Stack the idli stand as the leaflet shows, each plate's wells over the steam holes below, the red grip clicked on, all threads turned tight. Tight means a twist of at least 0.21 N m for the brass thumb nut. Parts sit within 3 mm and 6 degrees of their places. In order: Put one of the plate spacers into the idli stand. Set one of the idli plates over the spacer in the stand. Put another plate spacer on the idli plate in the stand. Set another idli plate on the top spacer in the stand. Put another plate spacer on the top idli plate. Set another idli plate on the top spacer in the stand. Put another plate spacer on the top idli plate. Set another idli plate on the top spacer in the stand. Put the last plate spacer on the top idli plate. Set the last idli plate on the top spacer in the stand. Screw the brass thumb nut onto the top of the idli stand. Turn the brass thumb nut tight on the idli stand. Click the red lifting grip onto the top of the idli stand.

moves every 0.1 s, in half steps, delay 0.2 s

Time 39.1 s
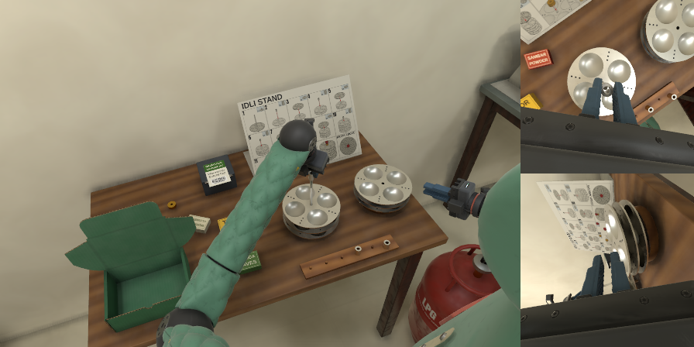C545 R604720442429521567515598485011e717608386 L518695439519592535587500452016e442693323

L500498497
L500502497
L500506497
L500508497
L500508497
L500508497
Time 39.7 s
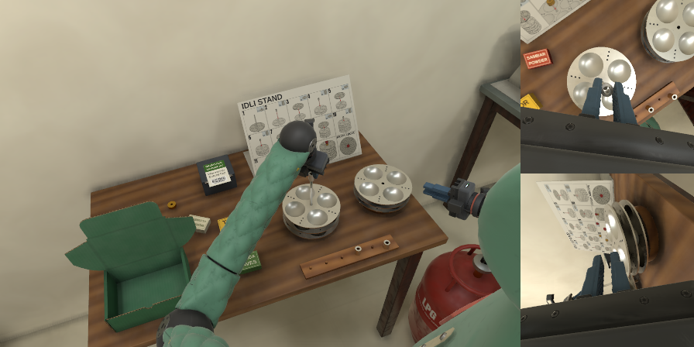C545 R604720442429521567515598485011e717608386 L518696439519592535587500452016e442694322

hold
hold
hold
R497506500505500503500 L497510497
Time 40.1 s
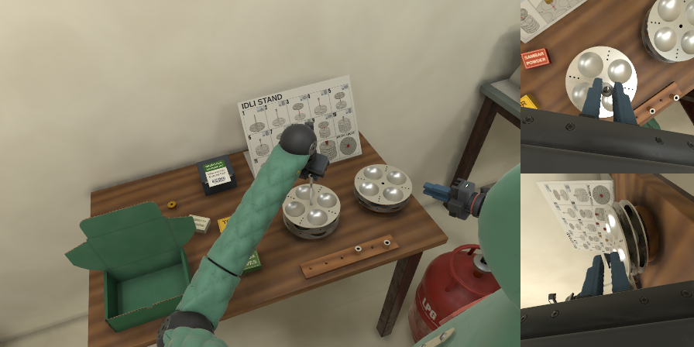C545 R604720442429521567515598485011e717608386 L518698439519592535587500452016e442694322

R493518504509500508500 L497526497
R489532509516500515500 L497550497e514522488
R486538512520500520500 L500564497
R482534513517500517500e460570539 L500576497
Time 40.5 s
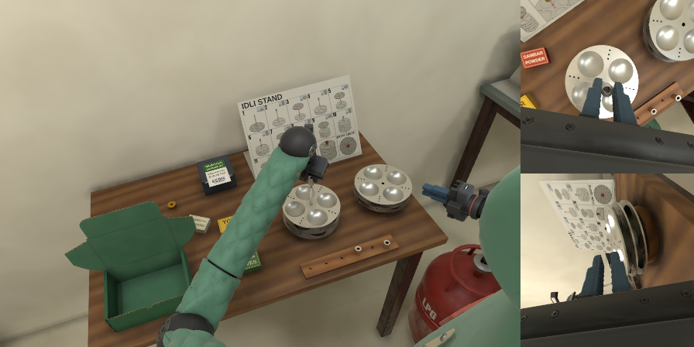C545 R603722443428517568512599489011e715612388 L518701439519592535587500452016e442695321

R480518517511500509500 L500572497
R476506521 L499564496
R476502518501500502500 L499544496
R477496517 L499528496
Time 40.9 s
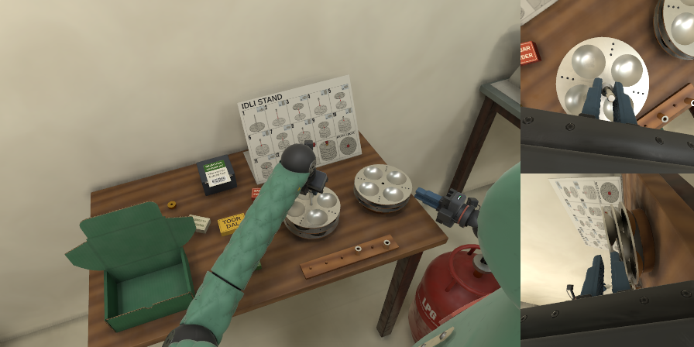C545 R600729447427501569501600500011e709624394 L518716439519592535587500451016e444700316

R482496516 L500518497
R489496509
hold
hold
